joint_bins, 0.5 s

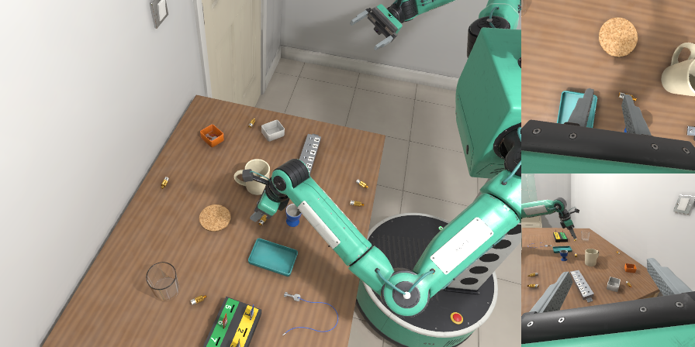R joints 73 116 -93 131 15 34 -138, 405 -398 319, 69 72 -9, 70 -63 33, 110. L joints 53 38 -48 95 -130 86 27, 699 236 138, 40 -9 -91, -24 -97 -1, 42. Torso joints 656. Base. Camera 619 927 1162, 7 -63 -78, -99 -11 0

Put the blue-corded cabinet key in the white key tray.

128 128 128 128 128 128 128 255 84 178 147 163 137 99 124 98 128 128 128 128
